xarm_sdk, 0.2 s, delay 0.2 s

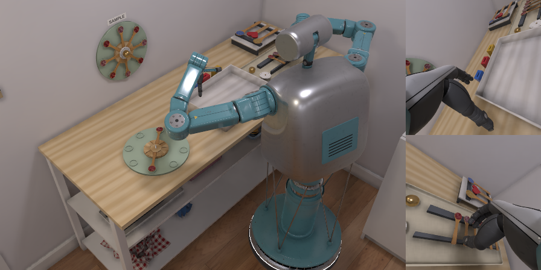R 585 -275 912, 0 0 -100, 99 -14 0, 30, tips 15 24 124, 24 70 125, 7 69 125. L 456 304 972, 0 0 -100, -97 26 0, 96, tips 15 12 123, 21 -106 124, 4 -106 125. Base. Camera -909 1008 2120, 64 -34 -68, -49 -87 -2
right.set_servo_cartesian([584.7, -274.6, 912.2, 180.0, 0.1, 82.1])
right.set_gripper_position(268)
right.move_thumb(14.8, 24.1, 124.3)
right.move_index(24.3, 69.5, 124.9)
right.move_middle(6.9, 69.3, 125.4)
left.set_servo_cartesian([456.5, 304.5, 971.8, 179.9, -0.1, -104.9])
left.set_gripper_position(850)
left.move_thumb(15.2, 12.0, 123.1)
left.move_index(21.2, -105.7, 124.2)
left.move_middle(4.1, -106.2, 125.3)
base.move(0.0, 0.0, 0.0)

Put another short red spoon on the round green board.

right.set_servo_cartesian([601.1, -273.0, 884.9, 179.9, 0.0, 45.1])
right.set_gripper_position(270)
right.move_thumb(14.9, 24.0, 124.4)
right.move_index(24.3, 69.6, 124.9)
left.set_servo_cartesian([456.6, 304.6, 971.7, 179.9, -0.2, -104.9])
